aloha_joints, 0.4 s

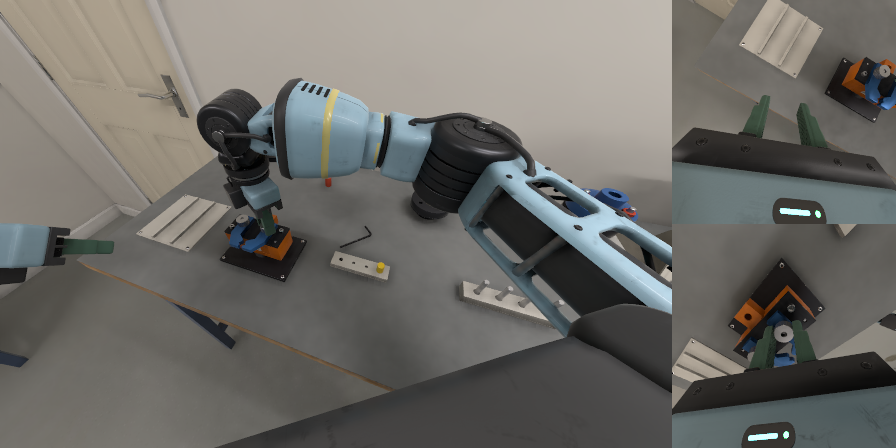R joints 120 2 -86 70 -88 94 135, 535 47 106, 0 1 -100, -91 -41 0, 24. L joints 145 75 -110 129 -104 64 42, 498 313 160, 57 -15 -81, -26 -97 -1, 38. Torso joints 402. Base. Head -14 47. Camera 193 -19 446, 66 -16 -73, -24 -97 0
[2.524, 1.317, -1.912, 2.245, -1.813, 1.111, 0.738, 0.35, 2.086, 0.027, -1.506, 1.229, -1.544, 1.637, 2.352, 0.22, 0.402, 0.000, 0.000, 0.000, -0.240, 0.820]

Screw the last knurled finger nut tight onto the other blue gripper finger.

[2.524, 1.317, -1.912, 2.245, -1.813, 1.111, 0.738, 0.35, 2.088, 0.024, -1.509, 1.228, -1.544, 1.640, 2.631, 0.00, 0.402, 0.000, 0.000, 0.000, -0.239, 0.819]
